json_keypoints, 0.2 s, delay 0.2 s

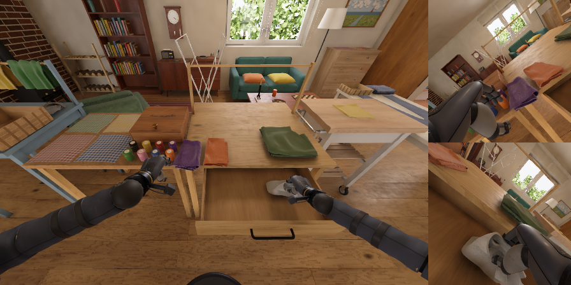R 529 -381 780, 30 0 -95, 95 0 30, 5, tips 15 35 125, 21 56 126, 3 54 126, -12 47 122, -27 49 109. L 502 198 956, 42 -4 -91, -90 6 -43, 42, tips 15 -18 124, 21 -75 126, 4 -75 125, -13 -76 122, -28 -78 109. Base. Head 0 41. Camera 134 0 1436, 75 0 -66, 0 -100 0
{"right": {"points": [492.7, -380.5, 894.8, 516.8, -381.0, 776.5, 540.9, -381.0, 784.1], "thumb": [15.4, 34.6, 124.5], "index": [20.9, 55.5, 126.0], "middle": [3.3, 54.3, 125.9], "ring": [-12.3, 47.5, 121.8], "little": [-27.1, 48.8, 109.4]}, "left": {"points": [451.2, 202.1, 1064.3, 473.9, 199.8, 942.5, 530.2, 196.0, 969.0], "thumb": [15.5, -17.9, 124.4], "index": [20.6, -75.0, 125.5], "middle": [4.3, -75.5, 125.3], "ring": [-12.9, -76.2, 121.7], "little": [-27.5, -78.1, 109.0]}, "base": [0.0, 0.0, 0.000], "head": [0.000, 0.722]}

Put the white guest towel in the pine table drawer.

{"right": {"points": [478.5, -380.4, 872.0, 495.5, -380.9, 752.8, 515.0, -380.8, 757.3], "thumb": [19.4, 72.9, 105.5], "index": [19.4, 33.2, 115.3], "middle": [4.5, 42.5, 120.2], "ring": [-11.4, 43.2, 119.7], "little": [-27.2, 48.8, 109.4]}, "left": {"points": [451.3, 202.3, 1064.2, 474.0, 199.9, 942.4, 530.2, 196.2, 968.8], "thumb": [15.3, -18.0, 124.4], "index": [21.3, -75.8, 124.8], "middle": [4.4, -75.5, 125.1], "ring": [-12.6, -75.7, 121.7]}}
